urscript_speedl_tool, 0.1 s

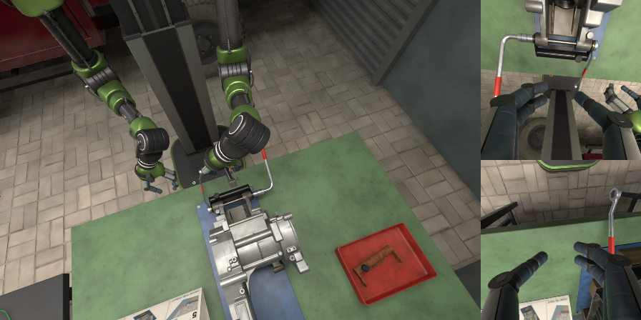R -318 814 289, 19 96 -22, 93 -10 35, 40, tips 0 -29 145, 12 28 146, -12 28 147. L -87 663 292, -8 99 15, -94 -2 -33, 40, tips 0 29 146, 12 -28 147, -12 -28 147. Base. Camera 1682, -4 90 44, 100 5 0

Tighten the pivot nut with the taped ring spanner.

speedl(in_tool([0.000, 0.000, 0.000, 0.00, 0.00, 0.00]), a=5) # right
rq_move(174) # right
set_thumb([0.000, 0.000, 0.000]) # right
set_index([0.000, 0.000, 0.000]) # right
set_middle([0.000, 0.000, 0.000]) # right
speedl(in_tool([0.000, 0.000, 0.000, 0.00, 0.00, 0.00]), a=5) # left
rq_move(174) # left
set_thumb([0.000, 0.000, 0.000]) # left
set_index([0.000, 0.000, 0.000]) # left
set_middle([0.000, 0.000, 0.000]) # left
set_base([0.000, 0.000, 0.00])
